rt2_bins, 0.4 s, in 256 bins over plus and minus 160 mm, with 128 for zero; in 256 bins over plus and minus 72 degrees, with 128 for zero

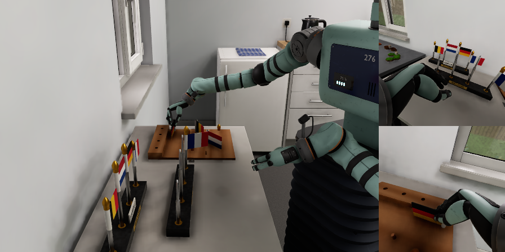R 375 -653 44, 32 44 -84, 81 -58 0, 0, tips 12 32 105, 20 41 105, 5 43 105. L 349 -55 145, 23 -79 -57, -96 -28 0, 13, tips 13 -27 104, 18 -52 106, 4 -52 105. Base. Camera 841 601 589, -37 -85 -38, -92 40 -1

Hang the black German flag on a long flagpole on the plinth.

0 137 132 169 128 128 127 255 128 128 128 128 128 128 128 128 128 128 128 128 128 128 128 213 128 128 128 128 128 128 128 128 128 128 128 128
